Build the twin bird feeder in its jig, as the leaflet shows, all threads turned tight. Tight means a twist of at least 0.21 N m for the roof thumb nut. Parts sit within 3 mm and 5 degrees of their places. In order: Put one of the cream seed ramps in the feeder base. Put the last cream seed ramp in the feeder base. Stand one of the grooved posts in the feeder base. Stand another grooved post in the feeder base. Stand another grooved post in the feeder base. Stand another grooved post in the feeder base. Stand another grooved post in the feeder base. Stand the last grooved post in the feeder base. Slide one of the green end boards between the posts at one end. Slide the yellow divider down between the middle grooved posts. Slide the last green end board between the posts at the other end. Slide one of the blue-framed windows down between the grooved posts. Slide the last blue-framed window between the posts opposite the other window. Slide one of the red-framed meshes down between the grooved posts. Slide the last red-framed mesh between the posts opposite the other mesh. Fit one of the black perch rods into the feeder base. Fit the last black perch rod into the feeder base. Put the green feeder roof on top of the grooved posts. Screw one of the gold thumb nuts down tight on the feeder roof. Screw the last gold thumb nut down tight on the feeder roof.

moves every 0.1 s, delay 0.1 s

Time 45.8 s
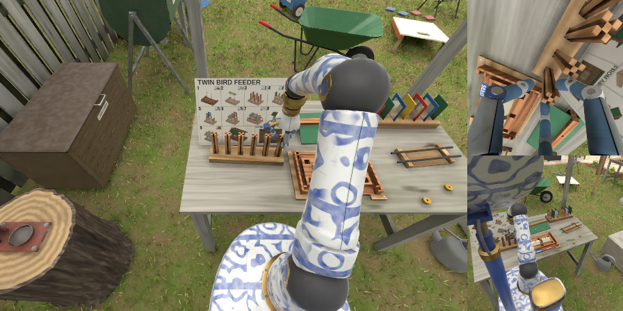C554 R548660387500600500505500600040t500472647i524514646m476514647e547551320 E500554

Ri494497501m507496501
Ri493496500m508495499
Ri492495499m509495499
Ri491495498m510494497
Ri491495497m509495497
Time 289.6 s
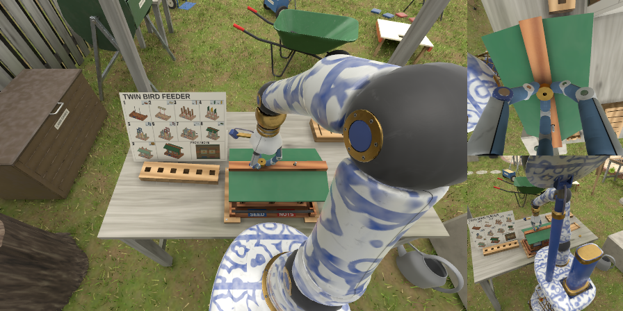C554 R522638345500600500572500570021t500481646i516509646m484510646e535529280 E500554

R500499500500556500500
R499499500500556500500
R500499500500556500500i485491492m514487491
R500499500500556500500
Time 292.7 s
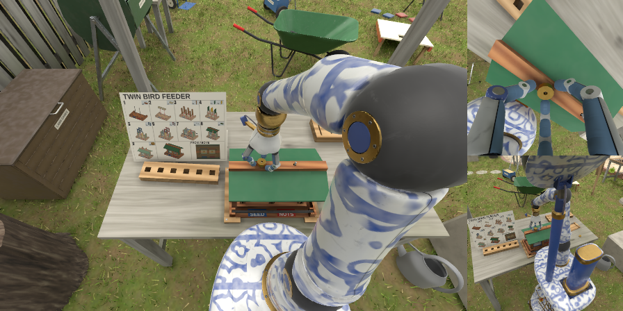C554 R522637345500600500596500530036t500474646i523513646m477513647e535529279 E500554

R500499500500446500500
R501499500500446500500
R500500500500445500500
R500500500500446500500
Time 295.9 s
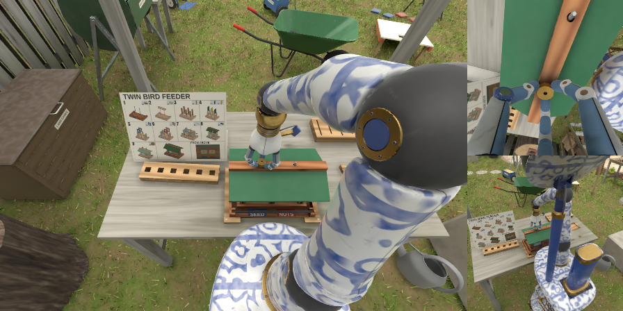C554 R522638345500600500471500404024t500480648i518509648m483510648e538529280 E500554

R500500500500555501500t500513494i485494492m513491492
R500500500500556501500t500515493i481492490m517489490
R500499500500556500500
R499499500500556500500t500513494i482493491m516489490
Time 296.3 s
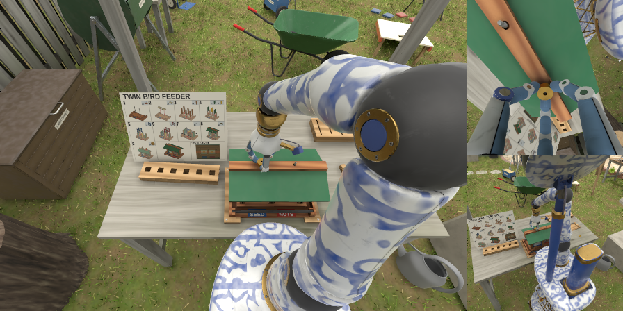C554 R522638345500600500410500456021t500482646i517508646m484510647e538529280 E500554

R500499500500556501500
R500499500500556501500i482494491
R500499501499556500500
R500499501499556500500
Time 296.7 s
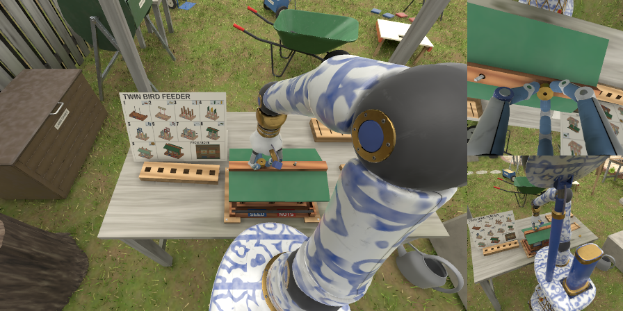C554 R522638345500600500408500540021t500482646i517508646m484510647e537529279 E500554

R500499500500556500500
R500499500501556500500
R500499500500557501500
R500499500500557501500
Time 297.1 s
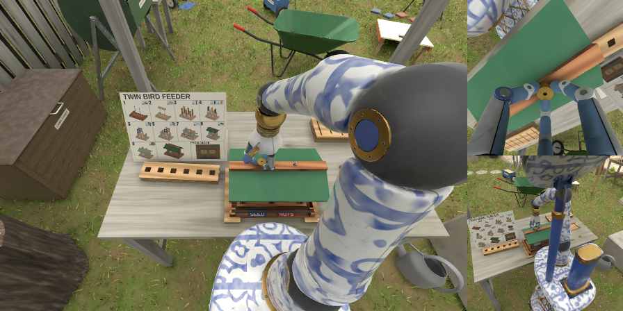C554 R522638345501600500470500596021t500482646i516508646m484510646e537529280 E500554

R500499500500556500500
R501499500500556500500
R501499500500556500500
R501499500500556500500i482495491m516488490
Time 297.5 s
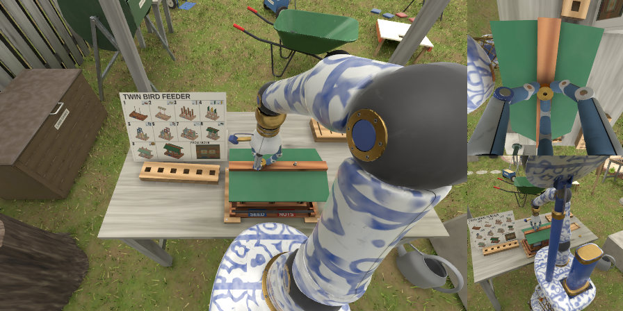C554 R522638345500600500554500584021t500482646i516509646m484510646e536529280 E500554

R500499500501556500500
R500499500501556500500
R501499499500556501500
R501499499500556501500
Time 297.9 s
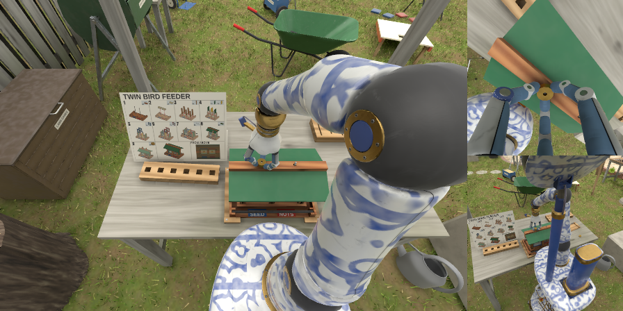C554 R522638345500600500599500514021t500482646i516509646m483509647e536529280 E500554

R500499499500556500500
R500499499500555500500
R500499499500548500500
R500499499500538500500
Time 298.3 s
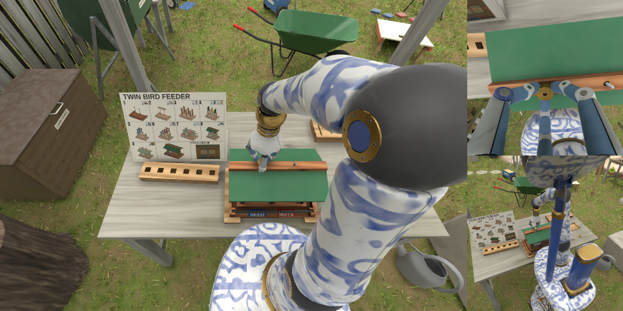C554 R522638345500600500575500434021t500482646i516509646m483509647e535529279 E500554

R500499499500526500500
R499499499500515500500
R499499499500507500500
hold
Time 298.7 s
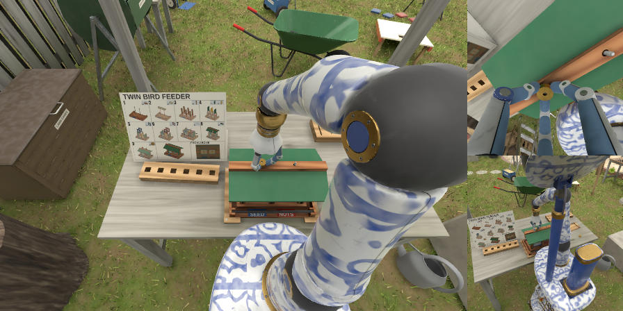C554 R522638345500600500541500409021t500482646i516509646m483509646e535529279 E500554

hold
Rt500510496i487496494m513492493
R499499499500497500500t500503499i495498498m505497498
R499499499500491500500t500499500i501500500m499500500
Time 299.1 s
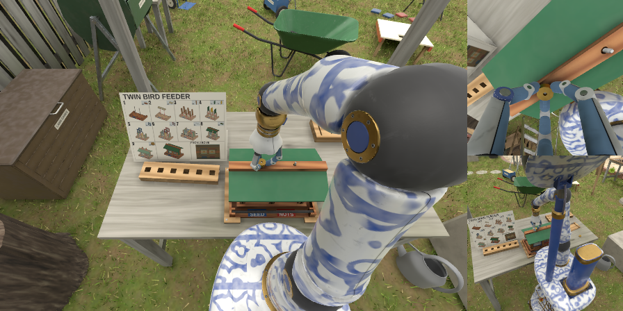C554 R522638345500600500540500408021t500482647i516509646m483509647e535529279 E500554

R500499499500482500500t500499500i501501500m499501500
R500499500500469500500t500498500i501501500m498501500
R500500500500457500500i502501500
R500500500500450500500t500495499i505502500m496503500
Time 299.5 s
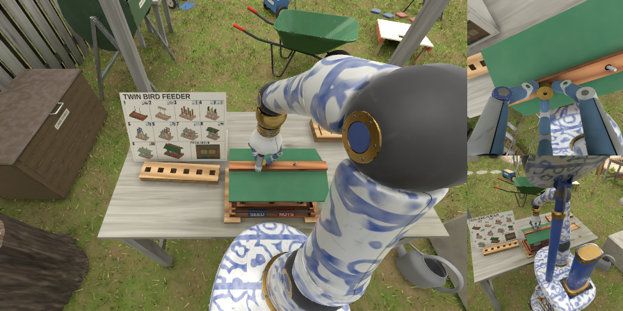C554 R522638345500600500570500429026t500479647i518511647m481510647e535529279 E500554

R500500500500447500500i505502500m496503500
R500500500500446499500
R500499500500446499500t500498500
R500499500500446500500i501501500
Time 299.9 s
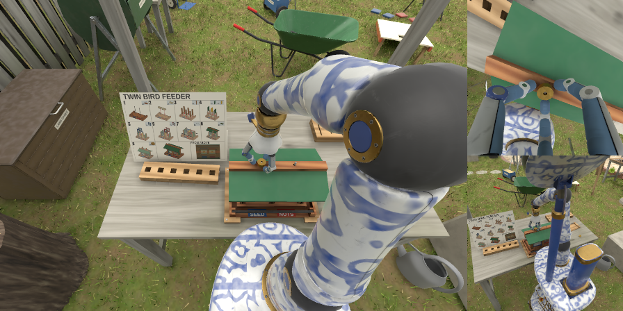C554 R522638345500600500600500502036t500474646i522513647m477513647e535529280 E500554

R500500500500446500500
R500500500500446500500
R500500500500446500500
R501500500500446500500
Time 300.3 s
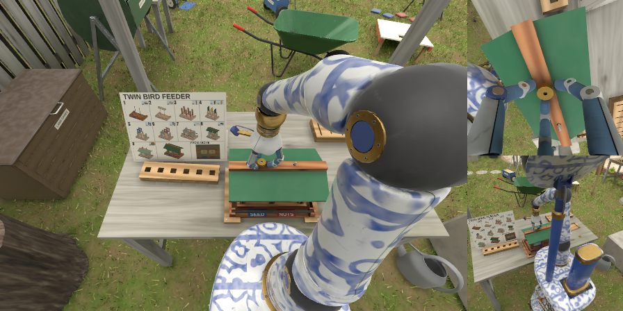C554 R522638345500600500566500575037t500474646i523513647m477513647e536529279 E500554

R500500500500446500500
R500500500500446499500
R500500500500446499500
R500499500500446500500
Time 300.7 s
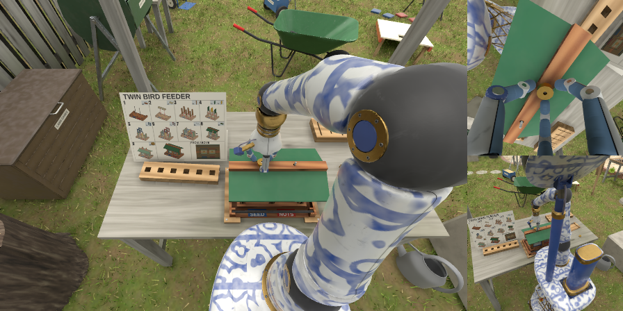C554 R522638345500600500489500599037t500474646i523513647m477513647e536529280 E500554

R500499500500446500500
R500500500500445500500
R500500500500446499500
R500500500500446499500
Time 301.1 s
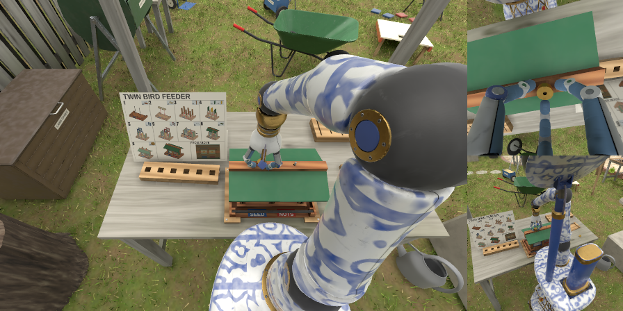C554 R522638345500600500419500558037t500474646i523513647m477513647e537529280 E500554

R500500500500446500500
R500500500500446500500
R500500500500446500500
R500500500500446499500
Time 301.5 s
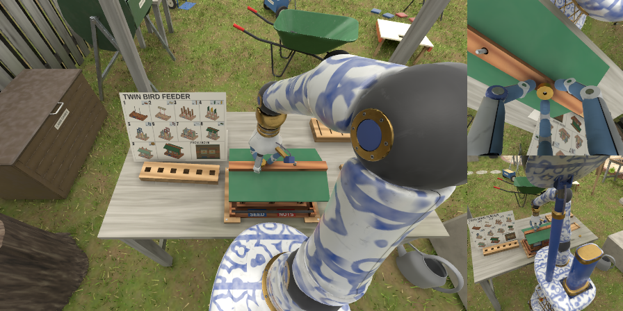C554 R522638345500600500402500479037t500474646i523513647m477513647e537529280 E500554

R500499500500446499500
R500499500500446500500
R501500500500447500500
R500500500500453500500
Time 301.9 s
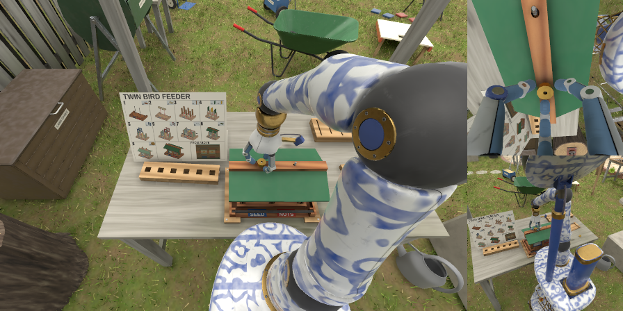C554 R522638345500600500450500414037t500474646i523513647m477513647e537529280 E500554

R500500500500462500500
R500500500501474500500
R500500500501485500500
R500500499500493500500
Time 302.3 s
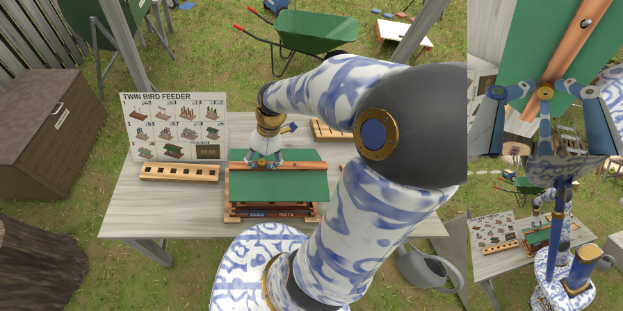C554 R522638345500600500498500400037t500474646i523513647m477513647e538529280 E500554

hold
hold
Rt500502500i497498500m503498500
R500499501500501500500t500504500i495497500m505497500
R500499501500504500500t500504500
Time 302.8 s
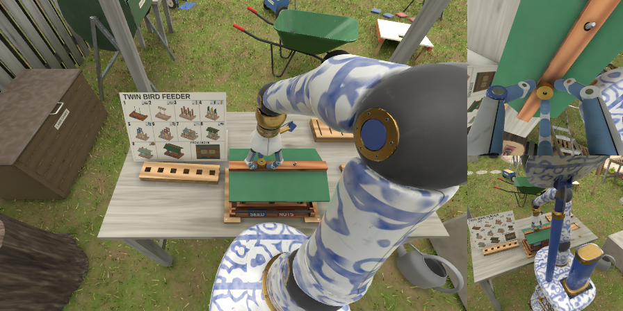C554 R522638345500600500502500400035t500475646i522513647m478512647e538529280 E500554

R500500500500508500500t500504501i495497500m505497500
R500500499500519500500t500504501i495497500m505497500
R500500500500532500500t500505500i495497500m505497500
R500500500500544500500t500502499i497499499m502499499
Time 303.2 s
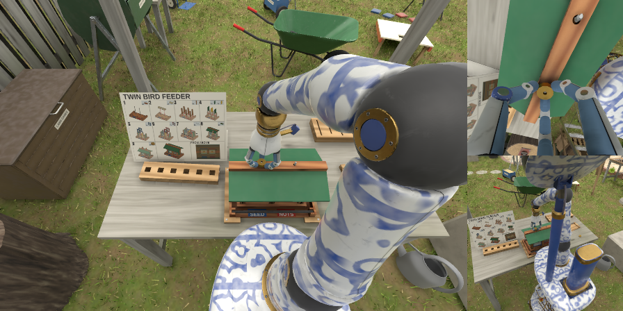C554 R522638345500600500479500402025t500479648i518509647m483510648e538529280 E500554

R500500500500552500500t500507496i491497495m508495495
R500500500500555501500t500511495i485494492m514491492
R500500500500556501500t500513494i482492490m517489490
R500499500500556500500i482493491
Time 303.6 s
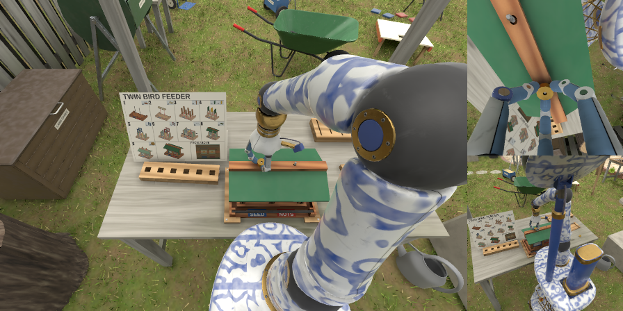C554 R522638345500600500416500446022t500481646i517508646m484510647e537529280 E500554

R500499500500556500500m517488490
R500499501500556501500i482494491
R500499501500556501500m516488490
R500499500500556500500
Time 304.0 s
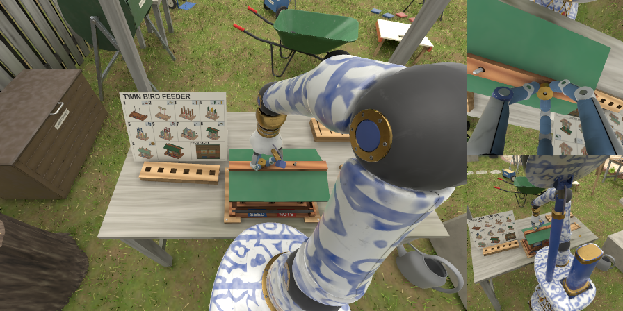C554 R522638345500600500404500529021t500481646i517508646m484510647e537529280 E500554

R500499500500556500500
R500499500500556501500
R500499500500556501500i482495491
R500499500500556501500
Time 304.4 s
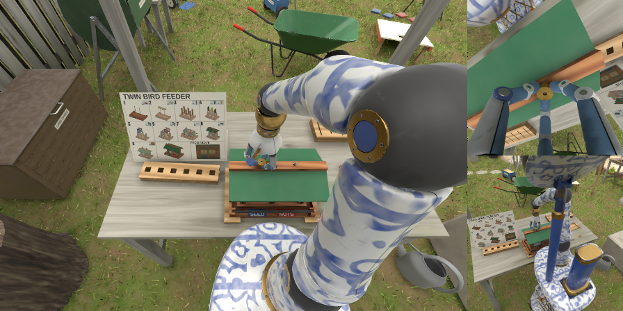C554 R522638345500600500459500591021t500481646i516508646m484509647e536529279 E500554

R500499500500556500500
R501499500500556500500
R501499500500556501500
R501499500500556501500
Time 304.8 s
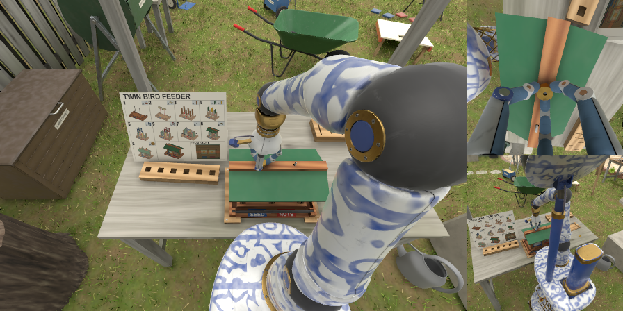C554 R522638345500600500543500590021t500481646i516508646m484509647e536529280 E500554

R500499500500556500500
R500499500500556500500
R500499499500556500500
R500499499500556501500i482496491
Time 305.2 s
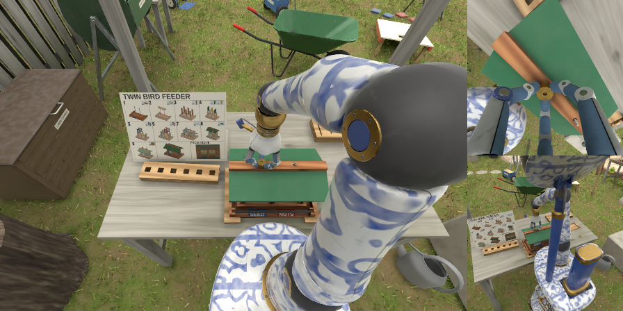C554 R522638345500600500597500526021t500481646i516508646m484509647e535529280 E500554

R500499499500556501500
R500499499500556500500
R500499499500555500500
R500499499500548500500
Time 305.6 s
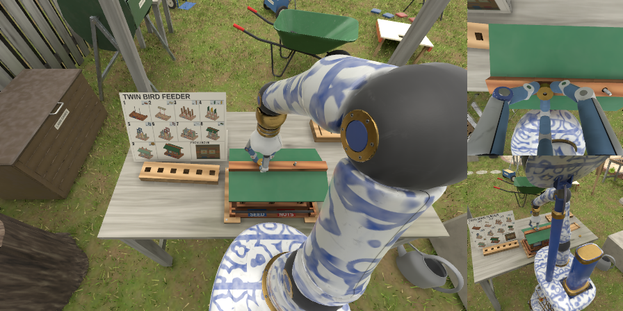C554 R522638345500600500583500444021t500481646i516509646m484509647e535529280 E500554

R500499499500538500500
R499499500500526500500
R499499500500515500500
R500499499500507500500
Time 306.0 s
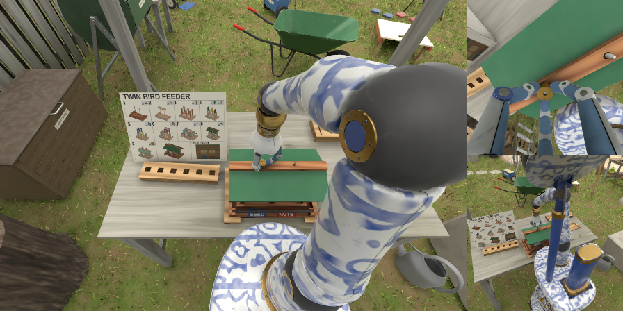C554 R522638345500600500545500410021t500482646i516509646m484509647e534529280 E500554

hold
hold
Rt500509496i487496494m513491493
R499499500500498500500t500503499i495499498m505497498
R499499500500491500500t500499500i501500500m499500500
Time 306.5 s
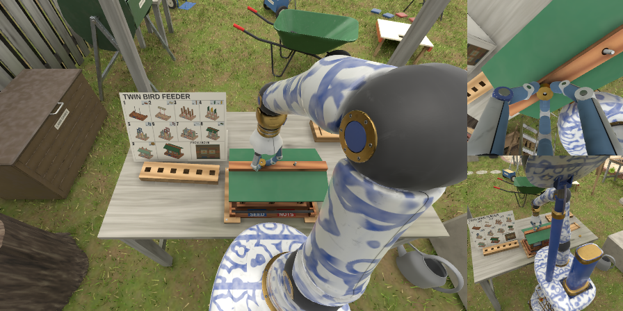C554 R522638345500600500541500409021t500481646i516509646m483509647e535529279 E500554

R499499499500482500500t500499500i501501500m499500500
R500499499500470500500t500498500i501501500m499501500
R500499500500458500500t500498500i501501500m498502500
R500500500500450500500t500494500i505502500m495504500
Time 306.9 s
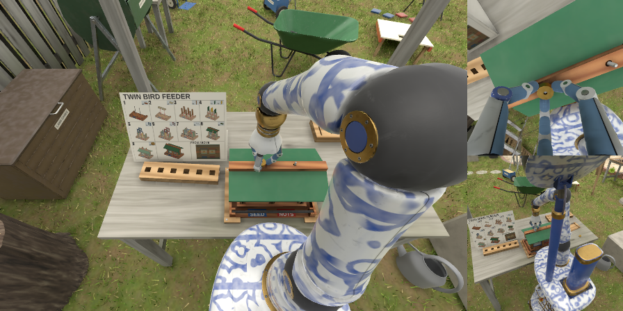C554 R522638345500600500565500424026t500479647i518511647m482510647e535529279 E500554

R500500500500447499500t500495500i506503500
R500500500501447500500
R500500500500446500500i502501500
R501499500500446500500
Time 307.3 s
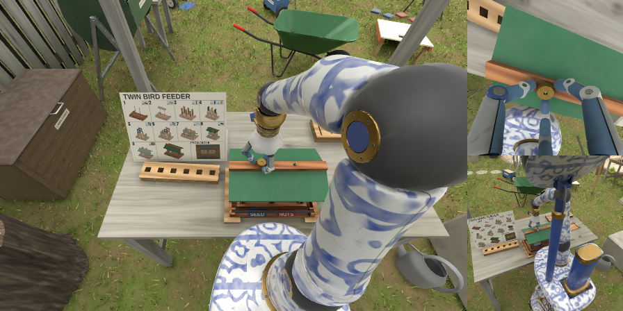C554 R522638345500600500600500492037t500474647i523513647m477513647e535529279 E500554

R500499501500446500500
R500500500500446500500
R500500500500446499500
R500500500500446499500
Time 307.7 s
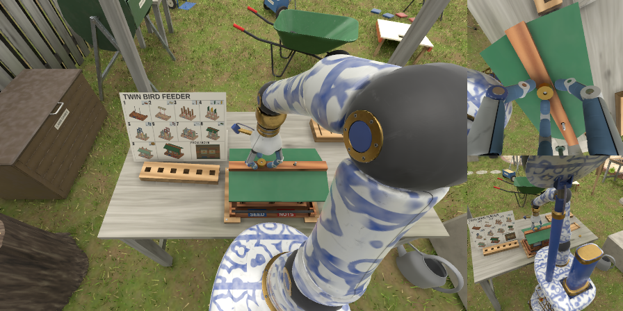C554 R522638345500600500573500569037t500474647i523513647m477513647e536529280 E500554

R500500500500446500500
R500500500500446500500
R500500500500446500500
R501500500500446500500
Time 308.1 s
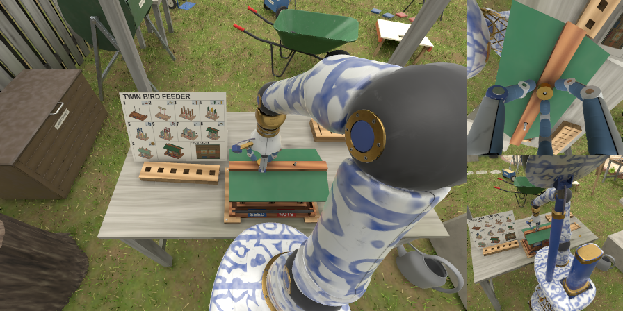C554 R522638345500600500498500600037t500474647i523513647m477513647e536529280 E500554

R500500500500446500500
R500499500500446499500
R500499500500446499500
R500500500500447500500
